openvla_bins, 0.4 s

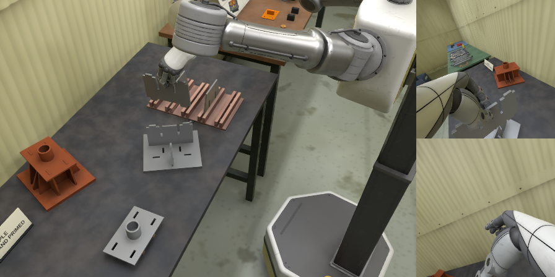R 31 -605 1361, -61 78 -12, -76 -53 39, 104, tips 9 -10 133, 25 112 135, 7 113 135, -11 113 131. L -131 -177 1259, -28 57 78, 55 -57 61, 0, tips 17 -41 134, 22 -58 135, 5 -55 135, -11 -41 64. Camera 1037, 0 -71 -71

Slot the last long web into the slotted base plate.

128 128 128 128 128 128 255 128 128 128 128 128 128 128 128 128 128 128 128 135 197 138 126 65 67 0 128 128 128 128 128 128 128 128 128 128 128 128
